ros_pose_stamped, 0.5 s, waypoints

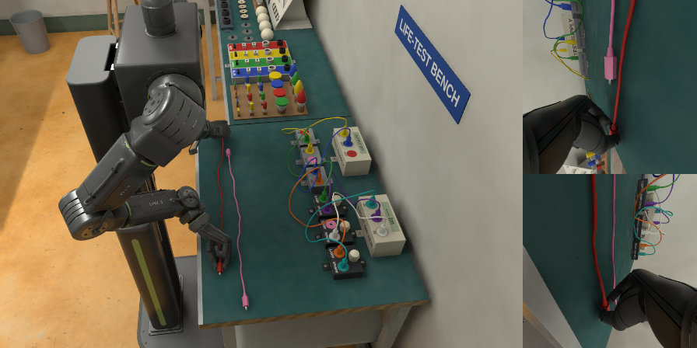R 123 -212 11, -7 -74 -67, 100 -4 -5, 2, tips 12 29 104, 13 50 106, 5 37 60, -9 33 54, -18 33 48. L 158 342 11, 3 75 -67, -99 9 6, 1, tips 13 -31 104, 13 -52 106, 6 -37 59, -8 -34 53, -18 -33 48. Base. Camera 157 -894 1050, 8 70 -71, 99 -12 0
right_pose: {position: {x: 0.1232, y: -0.2122, z: 0.0111}, orientation: {x: 0.650, y: 0.641, z: -0.311, w: 0.264}}
right_gripper: {position: 0.0022}
right_thumb: {thumb_x: 0.0125, thumb_y: 0.0286, thumb_z: 0.1040}
right_index: {index_x: 0.0130, index_y: 0.0499, index_z: 0.1057}
right_middle: {middle_x: 0.0053, middle_y: 0.0369, middle_z: 0.0600}
right_ring: {ring_x: -0.0085, ring_y: 0.0334, ring_z: 0.0539}
right_little: {little_x: -0.0177, little_y: 0.0329, little_z: 0.0481}
left_pose: {position: {x: 0.1582, y: 0.3418, z: 0.0110}, orientation: {x: -0.606, y: 0.682, z: 0.294, w: 0.285}}
left_gripper: {position: 0.0007}
left_thumb: {thumb_x: 0.0129, thumb_y: -0.0313, thumb_z: 0.1038}
left_index: {index_x: 0.0127, index_y: -0.0523, index_z: 0.1059}
left_middle: {middle_x: 0.0057, middle_y: -0.0369, middle_z: 0.0594}
left_ring: {ring_x: -0.0082, ring_y: -0.0338, ring_z: 0.0530}
left_little: {little_x: -0.0176, little_y: -0.0332, little_z: 0.0477}
base: {forward: 0.0000, left: 0.0000, turn_left: 0.000}

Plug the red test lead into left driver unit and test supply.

right_pose: {position: {x: 0.1317, y: -0.2038, z: 0.0288}, orientation: {x: 0.662, y: 0.655, z: -0.280, w: 0.233}}
right_gripper: {position: 0.0000}
right_thumb: {thumb_x: 0.0144, thumb_y: 0.0456, thumb_z: 0.0976}
right_index: {index_x: 0.0167, index_y: 0.0308, index_z: 0.0975}
right_middle: {middle_x: 0.0054, middle_y: 0.0369, middle_z: 0.0553}
right_ring: {ring_x: -0.0084, ring_y: 0.0332, ring_z: 0.0501}
right_little: {little_x: -0.0174, little_y: 0.0329, little_z: 0.0451}
left_pose: {position: {x: 0.1661, y: 0.3410, z: 0.0284}, orientation: {x: -0.632, y: 0.683, z: 0.272, w: 0.247}}
left_gripper: {position: 0.0000}
left_thumb: {thumb_x: 0.0145, thumb_y: -0.0495, thumb_z: 0.0965}
left_index: {index_x: 0.0169, index_y: -0.0289, index_z: 0.0959}
left_middle: {middle_x: 0.0058, middle_y: -0.0370, middle_z: 0.0553}
left_ring: {ring_x: -0.0081, ring_y: -0.0337, ring_z: 0.0496}
left_little: {little_x: -0.0175, little_y: -0.0333, little_z: 0.0448}
base: {forward: -0.0001, left: 0.0000, turn_left: 0.000}
